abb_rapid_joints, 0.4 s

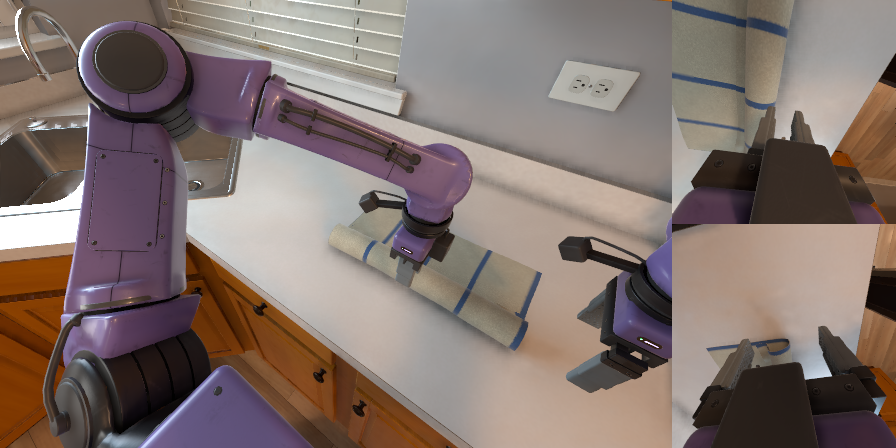R joints 142 32 50 109 104 86 -61, 449 -127 109, 0 0 -100, -100 -1 0, 94. L joints 142 33 47 114 -31 -81 -8, 434 130 80, 1 1 -100, -100 -1 -1, 25. Torso joints 705. Base. Camera 113 48 509, 56 43 -71, 61 -79 0
T_ROB_R: MoveAbsJ [141.8,32.0,49.8,108.9,104.0,86.4,-60.6], vmax, fine, tool0;
T_ROB_R: g_MoveTo 94.0;
T_ROB_L: MoveAbsJ [141.7,33.2,47.3,114.4,-30.7,-81.1,-8.2], vmax, fine, tool0;
T_ROB_L: g_MoveTo 25.3;
Set_torso [705.1];
Set_base [0.0,0.0,0.0];

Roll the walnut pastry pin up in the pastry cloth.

T_ROB_R: MoveAbsJ [142.6,32.8,49.4,109.8,103.8,87.1,-61.0], vmax, fine, tool0;
T_ROB_L: MoveAbsJ [141.9,32.4,47.8,114.8,-30.3,-80.6,-7.5], vmax, fine, tool0;
T_ROB_L: g_MoveTo 25.2;
Set_base [0.1,0.0,0.0];
